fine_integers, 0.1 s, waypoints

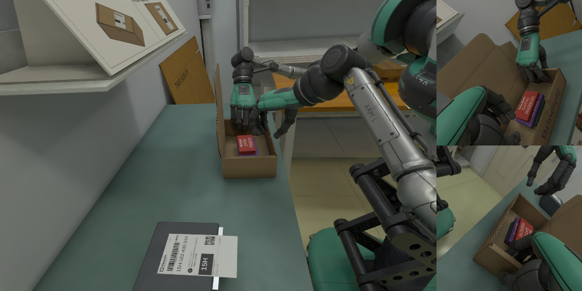R 484 -185 836, 3 3 -100, -6 100 3, 4, tips 17 39 123, 27 57 124, 4 58 123, -13 58 121, -25 58 109. L 432 -5 920, 14 -13 -98, -79 58 -19, 20, tips 15 -30 124, 21 -65 125, 4 -65 125, -13 -66 122, -28 -68 109. Base. Camera 496 498 1201, 11 -84 -54, -99 -9 -7
48431,-18458,83634,-918,31118,450,360,1727,3877,12278,2735,5687,12421,441,5787,12324,-1286,5787,12093,-2542,5779,10922,43159,-505,92031,-13784,27350,-2800,1977,1535,-3016,12362,2101,-6488,12493,373,-6498,12505,-1294,-6574,12204,-2792,-6775,10921,0,0,0

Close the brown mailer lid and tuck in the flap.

48302,-18097,83589,-942,31137,495,67,1748,6690,10849,2029,3974,11650,443,5210,12108,-1257,5539,12002,-2534,5644,10889,43438,2029,92031,-10827,28582,-4538,1289,1498,-2957,12410,2095,-6174,12508,374,-6033,12510,-1290,-5940,12201,-2789,-6233,10919,44,57,0
